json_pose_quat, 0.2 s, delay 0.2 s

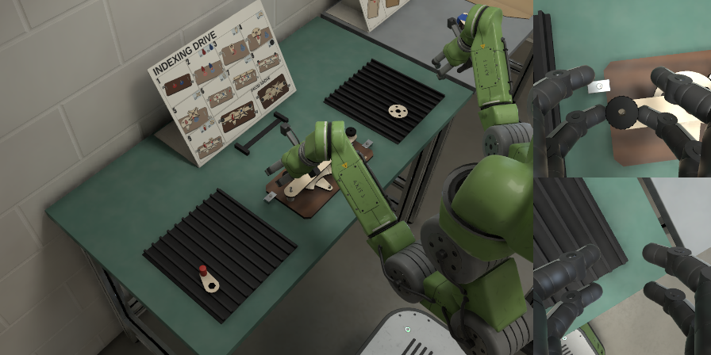R 420 -517 127, 29 -33 -90, -47 -87 17, 33, tips 18 -25 147, 18 24 147, -18 27 146, -18 -26 146. L 538 77 106, 52 -8 -85, -15 -99 0, 44, tips 19 30 147, 18 -30 147, -18 -20 146, -18 20 146. Base. Camera 14 738 1114, 42 -47 -78, -75 -66 0
{"right": {"position": [0.420, -0.517, 0.127], "rotation": [0.131, 0.949, -0.222, 0.182], "gripper": 0.033, "thumb": [0.018, -0.025, 0.147], "index": [0.018, 0.024, 0.147], "middle": [-0.018, 0.027, 0.146], "ring": [-0.018, -0.026, 0.146]}, "left": {"position": [0.538, 0.077, 0.106], "rotation": [0.021, 0.960, -0.070, 0.272], "gripper": 0.044, "thumb": [0.019, 0.030, 0.147], "index": [0.018, -0.030, 0.147], "middle": [-0.018, -0.020, 0.146], "ring": [-0.018, 0.020, 0.146]}, "base": [0.000, 0.000, 0.000]}

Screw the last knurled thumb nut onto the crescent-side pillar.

{"right": {"position": [0.426, -0.515, 0.126], "rotation": [0.133, 0.949, -0.221, 0.179], "thumb": [0.018, -0.024, 0.146], "ring": [-0.018, -0.027, 0.146]}, "left": {"position": [0.544, 0.079, 0.103], "rotation": [0.022, 0.960, -0.070, 0.269], "middle": [-0.018, -0.007, 0.141], "ring": [-0.018, 0.007, 0.141]}, "base": [-0.013, -0.005, 0.000]}
